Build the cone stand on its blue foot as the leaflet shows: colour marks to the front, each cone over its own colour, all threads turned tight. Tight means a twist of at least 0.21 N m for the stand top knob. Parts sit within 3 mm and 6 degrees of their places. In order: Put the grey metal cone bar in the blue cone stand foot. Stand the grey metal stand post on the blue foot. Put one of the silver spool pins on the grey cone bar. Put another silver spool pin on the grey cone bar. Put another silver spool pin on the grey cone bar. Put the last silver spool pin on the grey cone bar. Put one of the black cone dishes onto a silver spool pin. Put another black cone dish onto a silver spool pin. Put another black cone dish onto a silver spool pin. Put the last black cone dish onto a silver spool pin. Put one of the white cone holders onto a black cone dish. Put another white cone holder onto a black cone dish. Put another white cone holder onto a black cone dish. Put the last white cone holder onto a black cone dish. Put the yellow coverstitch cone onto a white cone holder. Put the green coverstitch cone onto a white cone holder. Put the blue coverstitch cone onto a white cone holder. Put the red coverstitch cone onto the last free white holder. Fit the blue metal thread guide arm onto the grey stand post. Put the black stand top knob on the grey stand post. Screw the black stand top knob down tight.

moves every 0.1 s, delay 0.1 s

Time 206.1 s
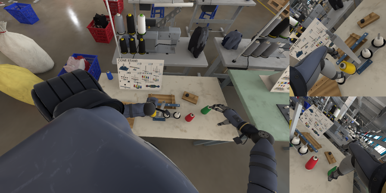C560 R612657310486592536472462588096t515488623i521606624m504606625r487607622l472604602e586613206 L512670330501600500468500405059t515491625i524417626m506417626r490458559l479460553e422618297 E544560

R514477529489512497500 L499466509499518497500r500501505e481475534
R515479529488513497500 L499469511499518497500r500500502e481473534
R516480530488513498500 L499472512499518497500r500500502
R517482531488512499500 L498473513498518497500
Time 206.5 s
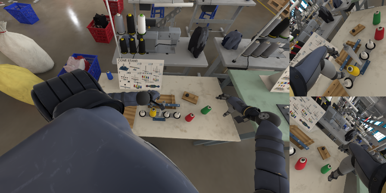C560 R618647322497598520488480597096t515488623i521606624m504606625r487607622l472604602e592606218 L512655333504600498444501417061t515491625i524416626m506415626r490460565l478461559e414607310 E544560

R517487530489510499500 L497476515498518498500
R516492528491509499500 L496478517498518498500
R513498522494507499500 L495480518498518497500
R509503515496504499500 L494481519498518497500
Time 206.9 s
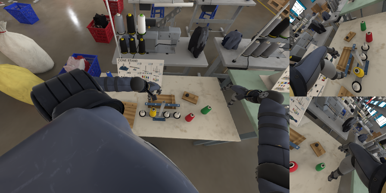C560 R626641334499600504504496600096t515488623i521606624m504606625r487607622l472604602e594594237 L510644339506600494423501436061t515491625i524416626m506415626r490459566l478461559e407591324 E544560

R504506506 L494483520498518498500
R501505501 L493485521497518498500
L492488523497518498500
L491490525497517499500
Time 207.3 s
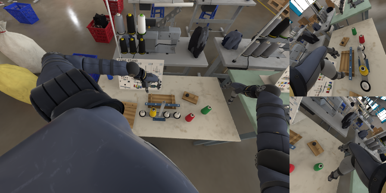C560 R629643338500600500508500600096t515488623i521606624m504606625r487607622l472604602e593589244 L508637348507599489408502460061t515491625i524416626m506415626r490459566l478461559e405571335 E544560

R500500500 L490493526497517499500
L490495526497518498500
L490498527497518498500
L490500527497519499500
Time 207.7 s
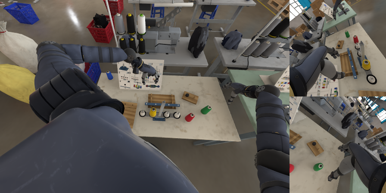C560 R628643338500600500507500600096t515488623i521606624m504606625r487607622l472604602e593589244 L503633359505598483401503485061t515491625i524416626m506415626r490459566l478461559e406565338 E544560

L490504528497519499500
L491509529498518499500
L492515526498516500500
L494519521498515501500
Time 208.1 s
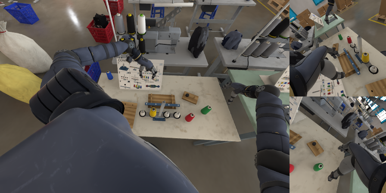C560 R628643338500600500507500600096t515488623i521606624m504606625r487607622l472604602e593589244 L499635372502598478401505512061t515491625i524416626m506415626r490459566l478461559e414576340 E544560

L497519513499511501500
L499517505499507500500
L499512501500504500500
L499507500
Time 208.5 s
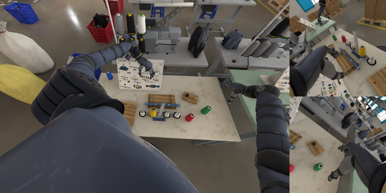C560 R628643338500600500507500600096t515488623i521606624m504606625r487607622l472604602e593589243 L497643378498597475404505529061t515491625i524416626m506415626r490459566l478461559e425584342 E544560

hold
L500501500
hold
hold
hold
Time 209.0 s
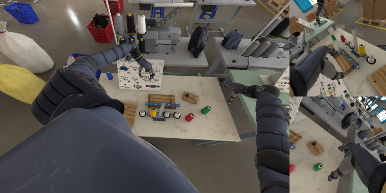C560 R628643338500600500507500600096t515488623i521606624m504606625r487607622l472604602e593589244 L497645378497597476405505530061t515491625i524416626m506415626r490459566l478461559e426585343 E544560

Rr500499500
Ri501500500m501500500r500480501l501492504
Ri502500500m502500500r501448487l503463506
Rr502437457l507439486
Ri502500500r502456447l506445457
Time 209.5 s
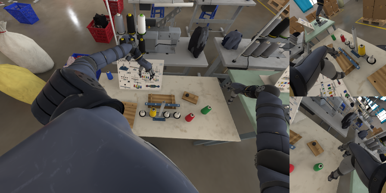C560 R628643338500600500507500600096t515488623i522605624m505606625r488570617l473581609e593589244 L497645378497597476405505530061t515491625i524416626m506415626r490459566l478461559e426585343 E544560

Rr502484459l505472452
Rr501498486l501496471
Rr500500498l500501491
Rr500500498
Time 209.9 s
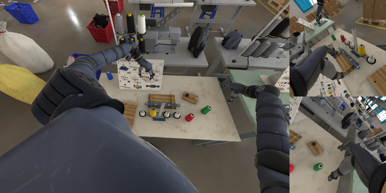C560 R628643338500600500507500600096t515488623i524605624m506606625r490539569l479539561e593589244 L497645378497597476405505530061t515491625i524416626m506415626r490459566l478461559e426585343 E544560

R500503500r500500498l500500498 L500503500
R500509500r500500498l500500499e500508500 L500509500e501508501
R500515500r500500498e501516500 L500515499e500515501
R501521500e500521500 L500520500e500520501
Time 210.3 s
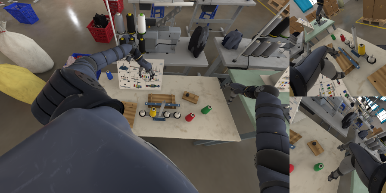C560 R628644338500600500507500600096t515488623i524605624m506606625r490539568l479539560e593588244 L497646378497597476405505530061t515491625i524416626m506415626r490459566l478461559e426584343 E544560

R501524500r500501499e499521501 L501524500e502522500
R500524500e499521501 L501524500e503522500
R499523500e499520501 L500522500e502521500
R500519500500501500500e500519500 L499519500e501520500
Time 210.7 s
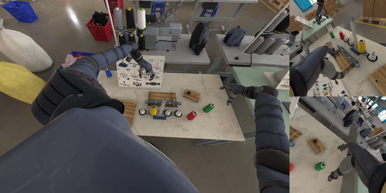C560 R628645338500600500507500600096t515488623i524605624m506606625r490540566l479539560e592588244 L497647378497597476405505530061t515491625i524416626m506415626r490459566l478461559e426584342 E544560

R500519499e500519500 L499519499e500519500
R500516500e501519499 L500517499e500517501
R500518500e501519500 L500517500e500518501
R501519500e500519500 L500519501e501520501
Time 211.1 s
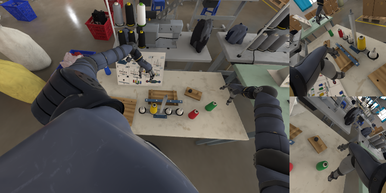C560 R628645338500600500508500600096t515488623i524605624m506606625r490540566l479539560e592588244 L497647378497597476405505530061t515491625i524416626m506415626r490459566l478461559e426584342 E544560

R500520500e500520500 L500520500e501520500
R500519500e500520500 L500519499e501520500
R500518499e500520500 L500518499e500519500
R500519499e500519500 L500519500e501519501
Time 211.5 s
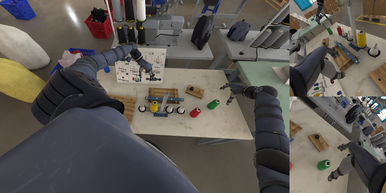C560 R629645338500600500508500600096t515488623i524605624m506606625r490540566l479539560e592588244 L497647378497597476405505530061t515491625i524416626m506415626r490459566l478461559e426585342 E544560

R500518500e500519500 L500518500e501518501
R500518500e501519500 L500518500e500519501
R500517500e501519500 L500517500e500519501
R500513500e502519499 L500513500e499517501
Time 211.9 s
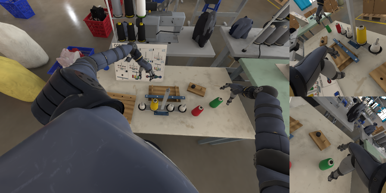C560 R629645338500600500508500600096t515488623i524605624m506606625r490540566l479539560e592589244 L497647378497597476405505530061t515491625i524416626m506415626r490459566l478461559e426585342 E544560

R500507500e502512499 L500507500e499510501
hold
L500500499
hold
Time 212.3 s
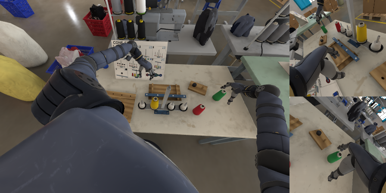C560 R629643338500600500508500600096t515488623i524605624m506606625r490540566l479539560e593589244 L497645378497597476405505530061t515491625i524416626m506415626r490459566l478461559e426585343 E544560

hold
hold
R501499502501503501500
R503497504502507502500
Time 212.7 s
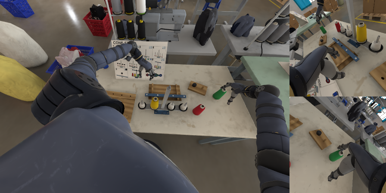C560 R629643338500600500509500600096t515488623i524605624m506606625r490540566l479539560e593589244 L497645378497597476405505530061t515491625i524416626m506415626r490459566l478461559e426585343 E544560

R504496505503511503500
R505496506504513504500
R505496506504515504500
R505496506505517504500
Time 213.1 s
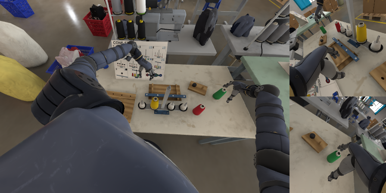C560 R630642341495600505526496596096t515488623i524605624m506606625r490540566l479539560e592589244 L497645378497597476405505530061t515491625i524416626m506415626r490459566l478461559e426585343 E544560

R504497506505517503500
R504498506505517503500
R504498506506517503500
R505499506506517502500
